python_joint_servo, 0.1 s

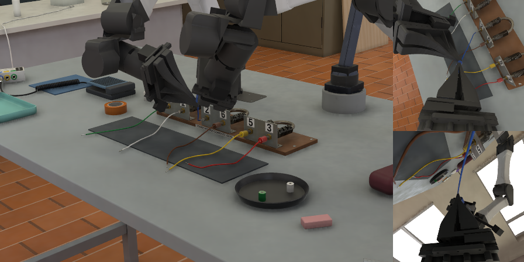R joints 9 31 91 54 14 -60, 416 -88 922, -13 96 -24, -91 -1 42, 0. L joints 29 43 57 65 52 79, 420 -61 956, -12 -63 -76, -73 58 -36, 1. Camera 1302 758 1293, -68 -65 -33, -68 73 -4
right.servo_j([0.152, 0.536, 1.583, 0.949, 0.247, -1.044])
right.gripper.move(0.000)
left.servo_j([0.511, 0.750, 0.998, 1.133, 0.910, 1.383])
left.gripper.move(0.001)

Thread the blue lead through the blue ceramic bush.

right.servo_j([0.153, 0.535, 1.606, 0.905, 0.247, -1.017])
left.servo_j([0.506, 0.742, 1.036, 1.114, 0.903, 1.376])
left.gripper.move(0.000)
